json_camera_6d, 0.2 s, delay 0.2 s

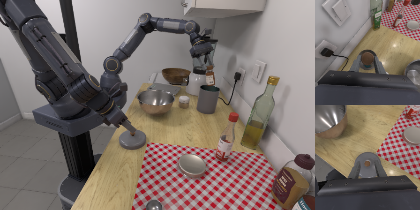R -107 81 621, 49 58 65, 52 40 -75, 43. L 265 -199 837, 36 93 -8, -89 32 -32, 38. Camera 430, 5 -89 -44
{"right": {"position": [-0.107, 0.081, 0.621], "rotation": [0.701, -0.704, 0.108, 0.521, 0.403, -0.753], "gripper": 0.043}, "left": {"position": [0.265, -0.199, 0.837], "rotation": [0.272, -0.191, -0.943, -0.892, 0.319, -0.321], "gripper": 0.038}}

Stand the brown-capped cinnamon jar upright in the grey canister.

{"right": {"position": [-0.106, 0.087, 0.625], "rotation": [0.702, -0.704, 0.108, 0.520, 0.403, -0.753], "gripper": 0.043}, "left": {"position": [0.268, -0.194, 0.831], "rotation": [0.271, -0.192, -0.943, -0.891, 0.319, -0.321], "gripper": 0.028}}
